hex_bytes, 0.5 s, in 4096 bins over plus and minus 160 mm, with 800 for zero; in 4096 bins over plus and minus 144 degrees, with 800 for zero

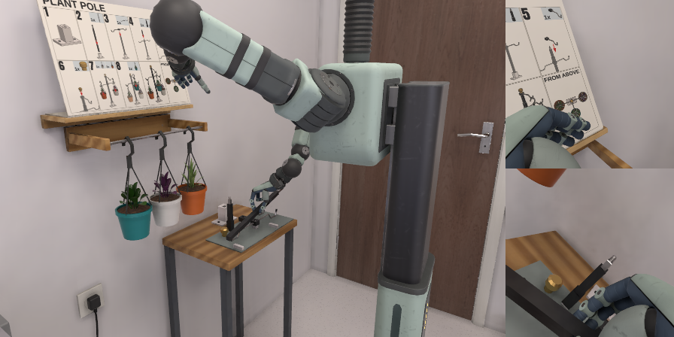R 13 498 1278, -18 98 -12, -87 -10 49, 11, tips 13 26 104, 20 49 105, 5 49 105, -8 34 50. L -160 44 1097, 39 72 58, 63 24 -73, 81, tips 13 10 103, 18 -89 104, 3 -89 105, -11 -90 102. Base. Camera 1333, 0 26 97, 100 1 0

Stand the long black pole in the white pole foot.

7B48A65B079275E72DFFF8008008008008008008008008008008197E2800800800800800800000800800800800800800800800800800800800800800800
